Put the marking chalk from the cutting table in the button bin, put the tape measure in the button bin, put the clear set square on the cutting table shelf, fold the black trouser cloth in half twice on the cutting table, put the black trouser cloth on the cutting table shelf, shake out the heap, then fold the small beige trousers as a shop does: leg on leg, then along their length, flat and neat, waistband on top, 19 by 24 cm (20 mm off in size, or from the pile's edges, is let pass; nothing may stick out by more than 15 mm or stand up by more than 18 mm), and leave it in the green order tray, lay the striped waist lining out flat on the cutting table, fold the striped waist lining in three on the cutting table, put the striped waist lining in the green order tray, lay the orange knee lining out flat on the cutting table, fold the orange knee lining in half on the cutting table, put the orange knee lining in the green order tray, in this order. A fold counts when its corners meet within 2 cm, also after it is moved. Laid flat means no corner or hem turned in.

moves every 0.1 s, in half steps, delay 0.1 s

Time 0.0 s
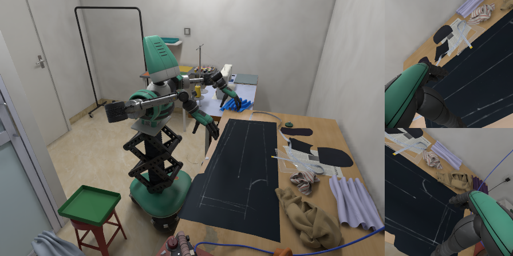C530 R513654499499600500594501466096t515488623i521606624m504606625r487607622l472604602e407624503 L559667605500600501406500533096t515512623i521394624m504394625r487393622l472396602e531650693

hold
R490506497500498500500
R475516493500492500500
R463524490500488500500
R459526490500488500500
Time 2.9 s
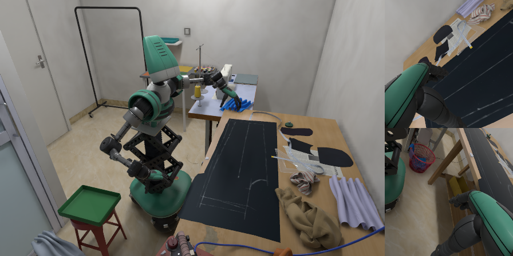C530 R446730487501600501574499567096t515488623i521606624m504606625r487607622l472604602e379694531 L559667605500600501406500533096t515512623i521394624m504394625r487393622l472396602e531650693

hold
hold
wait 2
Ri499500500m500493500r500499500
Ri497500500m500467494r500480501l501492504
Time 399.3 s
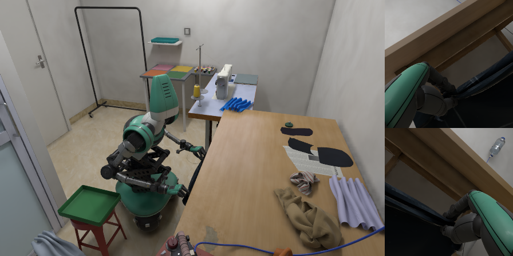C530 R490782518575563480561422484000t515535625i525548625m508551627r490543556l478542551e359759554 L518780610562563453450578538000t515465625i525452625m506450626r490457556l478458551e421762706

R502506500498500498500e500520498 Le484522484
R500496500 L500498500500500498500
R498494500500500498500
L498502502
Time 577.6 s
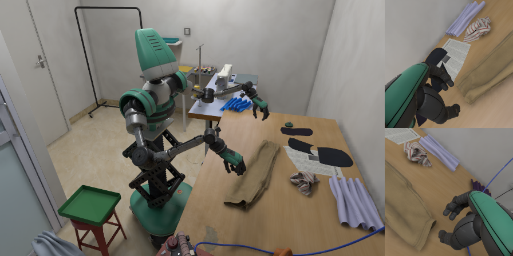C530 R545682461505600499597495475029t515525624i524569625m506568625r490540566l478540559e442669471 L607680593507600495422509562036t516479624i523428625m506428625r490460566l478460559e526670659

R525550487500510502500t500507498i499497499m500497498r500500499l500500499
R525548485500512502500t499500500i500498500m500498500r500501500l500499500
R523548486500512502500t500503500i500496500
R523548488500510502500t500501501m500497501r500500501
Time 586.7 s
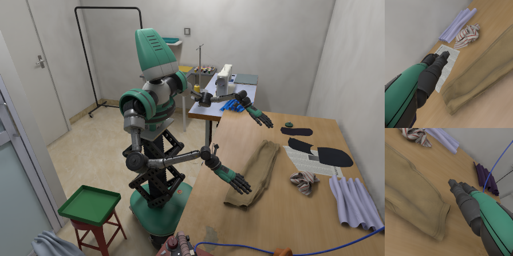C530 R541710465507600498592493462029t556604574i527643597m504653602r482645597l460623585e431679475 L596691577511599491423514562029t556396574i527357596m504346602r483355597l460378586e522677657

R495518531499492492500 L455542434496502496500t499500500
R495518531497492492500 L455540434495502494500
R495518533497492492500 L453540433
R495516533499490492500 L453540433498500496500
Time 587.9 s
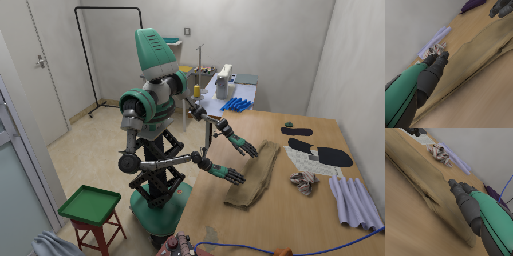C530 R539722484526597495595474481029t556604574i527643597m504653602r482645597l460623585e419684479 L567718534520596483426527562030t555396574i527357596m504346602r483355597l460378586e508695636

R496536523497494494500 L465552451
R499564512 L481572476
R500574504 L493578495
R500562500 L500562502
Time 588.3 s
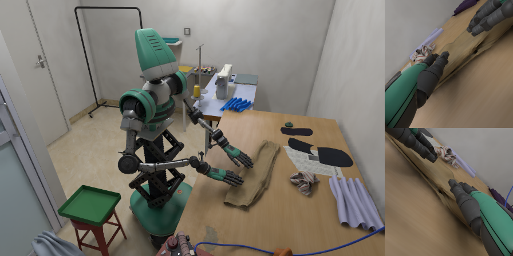C530 R538730488529596495594471485029t556604574i527643597m504653602r482645597l460623585e417688483 L561728526522596481427529563030t555396574i527357596m504346602r483355597l460378586e503698630

R500538498 L500538502
R498518500 L500516502
hold
hold
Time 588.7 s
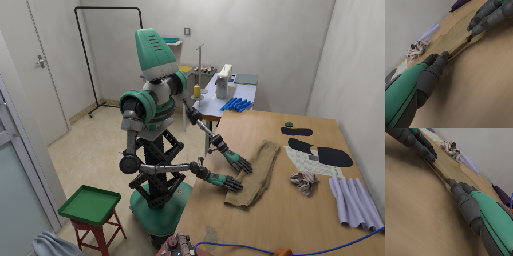C530 R538739488529596495594471485029t556604574i527643597m504653602r482645597l460623585e417690486 L561738526522596481428529563030t555396574i527357596m504346602r483355597l460378586e501699630

hold
hold
R500500500 L500500500
R500502500 L500502500
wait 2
L500500500
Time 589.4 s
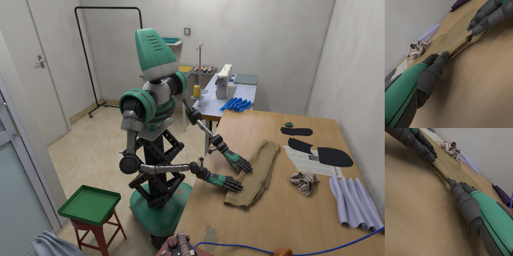C530 R538740488529596495594471485029t556604574i527643597m504653602r482645597l460623585e417690486 L562738526522596481427529562030t555396574i527357596m504346602r483355597l460378586e501699630

hold
hold
R500502500 L500502500
hold
R500502500 L500502500
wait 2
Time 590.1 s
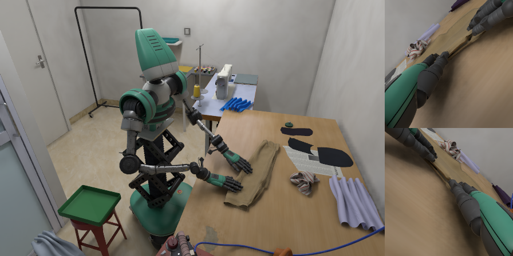C530 R538740488529596495594471485029t556604574i527643597m504653602r482645597l460623585e417690486 L562739526522596481427529562030t555396574i527357596m504346602r483355597l460378586e501699629

hold
R500502500 L500500500
L500502500
R500502500
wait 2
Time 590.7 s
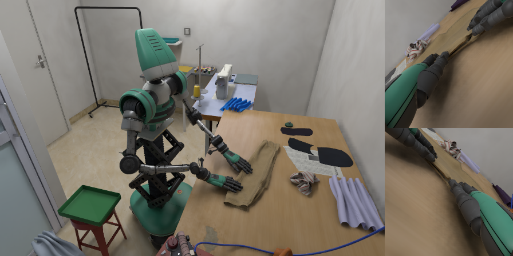C530 R538741488529596495594471485029t556604574i527643597m504653602r482645597l460623585e417691486 L562739526522596481427529562030t555396574i527357596m504346602r483355597l460378586e501699629

hold
R500502500 L500502500
R500504500 L500504500
hold
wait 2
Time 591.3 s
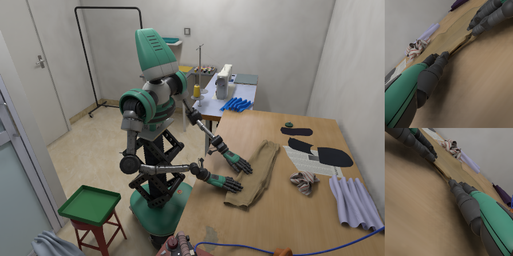C530 R538741488529596495594471485029t556604574i527643597m505653602r482645597l460623585e417691486 L562739526522596481427529562030t555396574i527357596m504346602r483355597l460378586e500699629

R500502500 L500502500
R500504500 L500504500m500501500
hold
L500502500500500500500
hold
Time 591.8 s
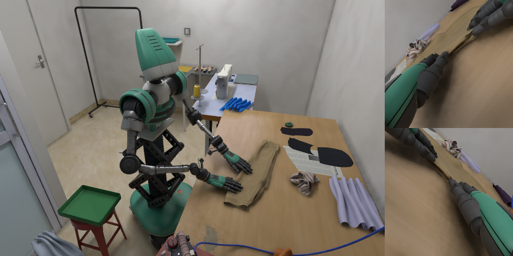C530 R538741488529596495594470485030t556604574i527644597m505654601r482645597l460623585e417691486 L562740526522596481428529562030t555396574i526357596m504346601r483355597l460378586e500699629

Rm500499501
hold
hold
Rm500499502 L498502500m500501502
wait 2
Lm501502502
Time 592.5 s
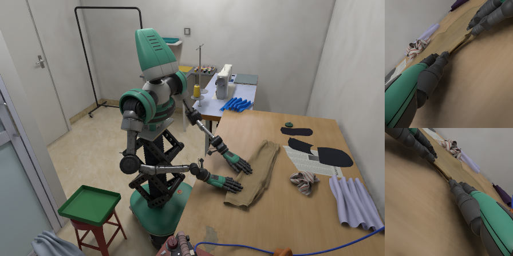C530 R538741488529595495594470485030t556604574i527644597m505654601r482645597l460623585e417691486 L562740526522596481428530562030t555396574i526356596m504346601r483355597l460378586e500700629

Lm501502502
hold
L500502500m501502503
R500502500m499498502 L500504500
R500504500 Lm501503503
L500504500
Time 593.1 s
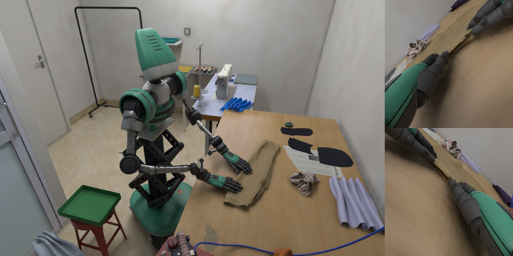C530 R538741488530595495594470485030t556604574i527644597m504654602r482645597l460623585e417691487 L561740526523595480428530562030t555396574i526356596m504346601r483355597l460378585e500700629

Li500500501
hold
Rm500498502 Lm500504504
hold
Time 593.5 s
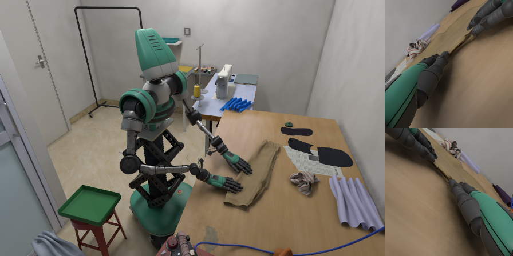C530 R538742488530595495594470485030t556604574i527644597m504654601r482645597l460623585e417691487 L562740526523595480428530562030t555396574i526356596m504346601r483355597l460378585e500700629

hold
R498498498m500497503 Li501501500m501504504r499501501
R497494494 Lm501504505
R492496485500502502500
R487498475500504500500
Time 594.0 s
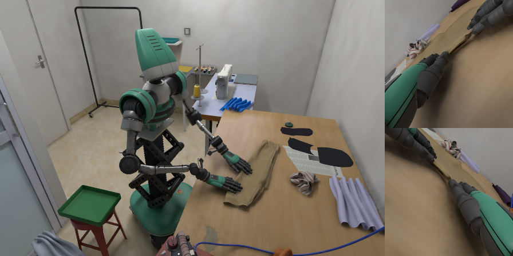C530 R538741488529595495594470485029t556604574i527644597m505653602r482645597l460623585e417691486 L562740526523595480428530562030t555396574i527357596m504346601r482355597l460378585e500700629

R483500470502506500500
R483500468502508500500m499499501
R483500468500508502500
R483500470500506502500m499500501 Li500500501
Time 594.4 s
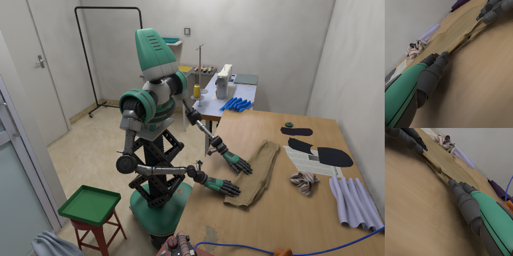C530 R534741481529595495593470480029t556604574i527644597m505652603r482645597l460623585e414689485 L562740526523595480428530562029t555396574i527357596m504346602r482355597l460378585e500700629

R483498470500506500500m499500501 Lr500501500
R483500470500506500500 Lm501504505
R483500470500506500500
R483500470500506500500
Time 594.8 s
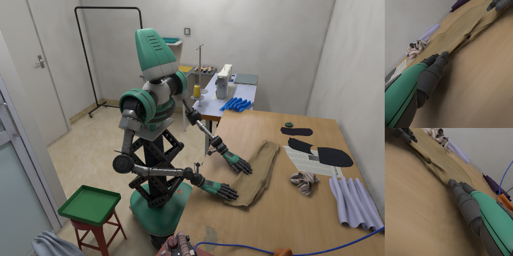C530 R530741475529595493593470477029t556604574i527644597m504653603r482645597l460623585e411687483 L562740526523595480428530562030t555396574i527356597m504346602r482356597l460378585e500700629

R488504477m499500500 Li499501500r501501501
R495508486500504500500 Lr501501502
R498510496500502502500 Lr500500501
Rm499499500r500499501 Lr500500501
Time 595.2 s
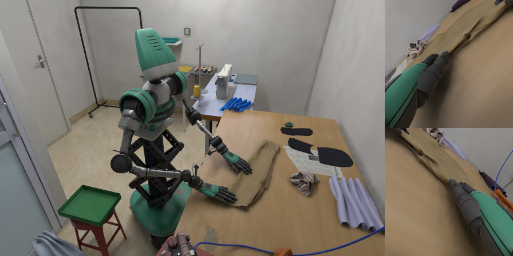C530 R528742471529595492592470474030t556604574i527644597m504654602r483646597l460623585e408686483 L561740526523595480428530562029t555396574i527357597m504346602r482356598l460378585e500700629

Lr500499500
hold
Rr499498502
Rm500498502 L502500504r500499499
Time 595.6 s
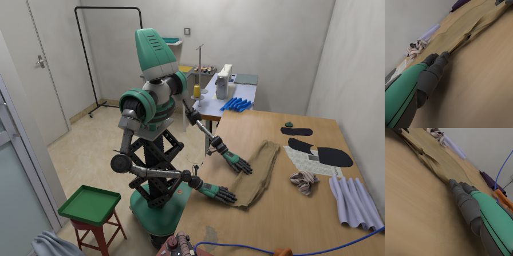C530 R528742471529595492592470474030t556604574i527644597m504654600r483646596l460623585e408686483 L561740526523595480428530562029t555396574i526357597m504346602r482354597l460378585e500700629

Rm500498503 L505494508r500499498
Rr499497502 L514494521502498502500m500504504
Rm500497503 L523498532i500499500m499504503
Rm500497503r499497503 L526500539r500499498
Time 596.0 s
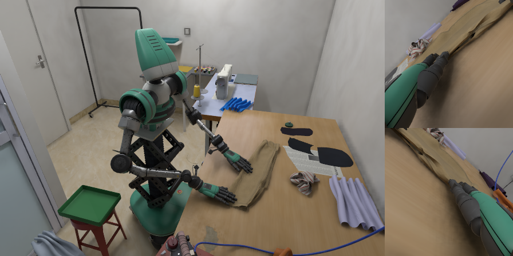C530 R528742471529595492592470474030t556604574i527644597m504654601r483645596l460623585e408686483 L563739529523595481427530562028t555396574i526357597m506349604r483356599l460378585e500699631

L528502541500496502500m498502501r500499498
Ri500499500 L528502541m498501500
Rm499497503 L526500539500496500500m497501501e513490529
L526502539r499497496e513490529
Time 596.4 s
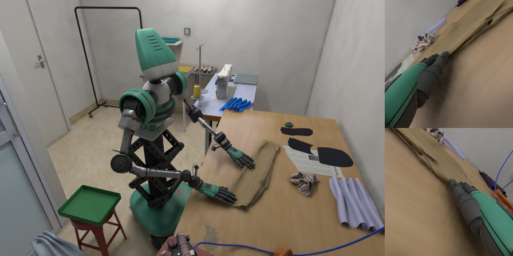C530 R528742471529595492592470474029t556604574i527643597m505654601r482645597l460623585e408686483 L569739537523595481426530561028t555396574i526356597m505349603r483357600l460378585e502699637

Rm499498504r499498503 L528502539500496502500m498501502r499497495
Ri500500501 L528502541m499500501r498496494
L526500539500496502500m499500500r498496494
Ri500500501 L526500539m499500500r498496493
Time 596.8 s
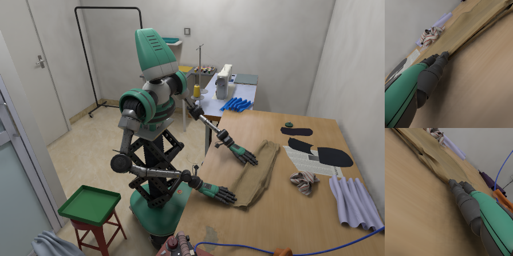C530 R528742471529595492592470474030t556604574i527643596m504654602r482645597l460623585e408686483 L574739545523595481425530559029t555396574i526356597m504348603r483356599l460378585e504697643

L526500539502496500500r500498496
Rm500498501 L524502534m499500500r500499498
Rm500498501 L519500524
Rm500498501 L511500513m499500500r500499498
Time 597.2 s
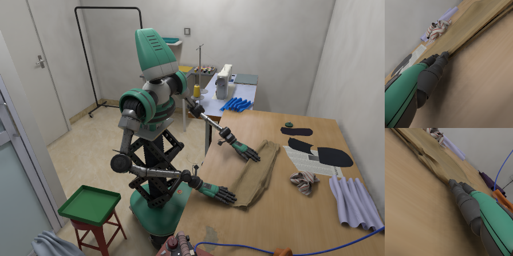C530 R528741471530595492592469474029t556604574i527643597m504653603r482644598l460623585e408686483 L580739553524596483424529558029t555396574i526356597m504347602r482356599l460378585e505695648

Rm500498501r500499501 Lr500498497
Rm500498500 Lr500497496
Lm500500501
Rm500500497 Lr499497495
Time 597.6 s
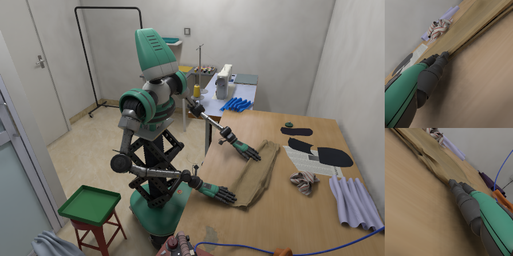C530 R528742471530595492592469474029t556604574i527643597m504653603r482645598l460623585e408686483 L581739554524596483424530558030t555396574i526356597m503347602r483356600l460378585e506694649

Rm499500497 Lm501500501r499497494
Rm499499500 Lr499496494
L502500504m501499499r499497495
Rm500499502 L507500511m501498498r500498498
